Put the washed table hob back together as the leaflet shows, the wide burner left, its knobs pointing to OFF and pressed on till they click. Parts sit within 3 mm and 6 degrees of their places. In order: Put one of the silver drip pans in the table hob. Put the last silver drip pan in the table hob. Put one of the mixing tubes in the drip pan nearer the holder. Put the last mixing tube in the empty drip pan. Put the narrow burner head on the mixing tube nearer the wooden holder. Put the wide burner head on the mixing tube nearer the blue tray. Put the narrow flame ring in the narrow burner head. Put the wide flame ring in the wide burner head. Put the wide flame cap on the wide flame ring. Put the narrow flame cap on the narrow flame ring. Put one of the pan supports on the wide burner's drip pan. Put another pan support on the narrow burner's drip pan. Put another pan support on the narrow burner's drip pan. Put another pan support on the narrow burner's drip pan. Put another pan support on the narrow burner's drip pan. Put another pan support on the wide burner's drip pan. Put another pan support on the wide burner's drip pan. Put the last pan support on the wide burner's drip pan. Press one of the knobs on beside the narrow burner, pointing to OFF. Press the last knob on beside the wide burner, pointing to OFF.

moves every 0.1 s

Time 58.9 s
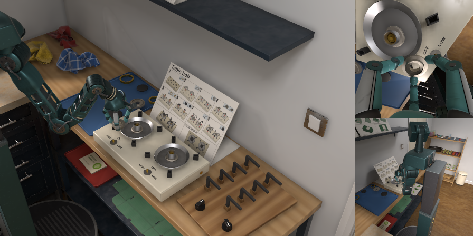C539 R441801616503600501415503447052t500467652i531518652m470517652e380795613

R549494454499515502500
R549494455499513502500
R550495457500511501500
R550495460500509500500
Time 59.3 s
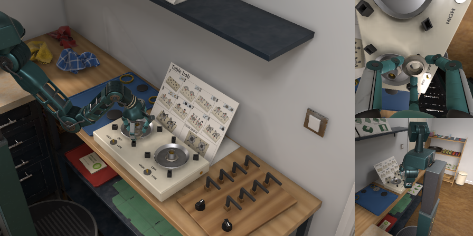C539 R462799598499600501407500463052t500467652i531518652m470517652e395786605

R550495463499508499500
R550495467499506499500
R549496472499505499500
R546497477
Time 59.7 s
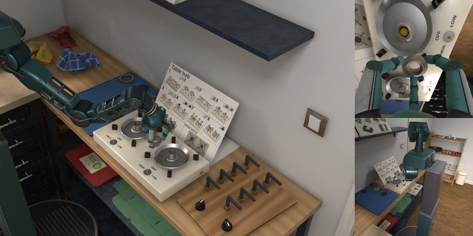C539 R482797585499600501404499471052t500467652i531518652m470517652e408772598

R542498482499502499500
R535500486499502499500
R527503490
R517507494
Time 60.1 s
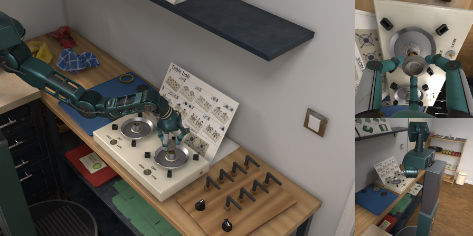C539 R495798580499600500404499473052t500467652i531518652m470517652e417758594

R510509497500500498500
R504507499
hold
hold
